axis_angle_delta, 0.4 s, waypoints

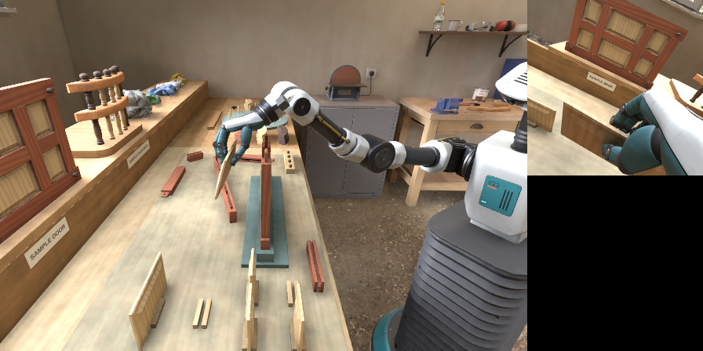R 780 -386 292, 38 11 -92, 82 -50 28, 10, tips 16 34 124, 22 60 125, 4 59 125, -13 58 122, -27 56 109. Base. Camera 1084 265 598, -48 -76 -44, -85 53 1

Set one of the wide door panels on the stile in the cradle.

position: -1.2 -1.3 -0.5; rotation: 0.26 0.96 0.14 0.6; gripper: 0.0; thumb: -0.4 2.4 -0.9; index: -0.1 -1.4 -0.5; middle: 0.0 -0.5 -0.2; ring: 0.1 -0.3 -0.1; little: 0.0 -0.1 0.0
base: 0.0 0.0 0.0
